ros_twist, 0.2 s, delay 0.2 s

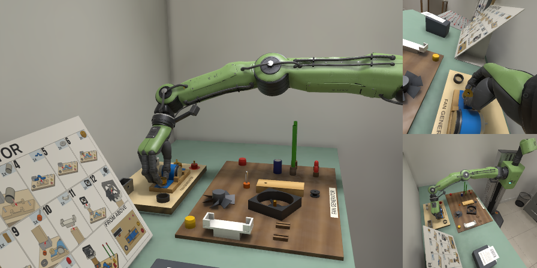R 341 -731 58, 1 15 -99, 100 -9 0, 15, tips 14 32 124, 23 63 125, 6 60 124, -10 41 57. Base. Camera 1083 -176 428, -83 -48 -27, -49 87 -3

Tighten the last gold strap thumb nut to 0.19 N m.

twist: {linear: {x: -0.003, y: -0.002, z: -0.004}, angular: {x: 0.48, y: -0.18, z: -0.62}}
gripper: {position: 0.000}
thumb: {thumb_x: 0.000, thumb_y: 0.000, thumb_z: 0.000}
index: {index_x: 0.000, index_y: 0.000, index_z: 0.000}
middle: {middle_x: 0.000, middle_y: 0.000, middle_z: 0.000}
ring: {ring_x: 0.000, ring_y: 0.000, ring_z: 0.000}
cmd_vel: {linear: {x: 0.000, y: 0.000}, angular: {z: 0.00}}
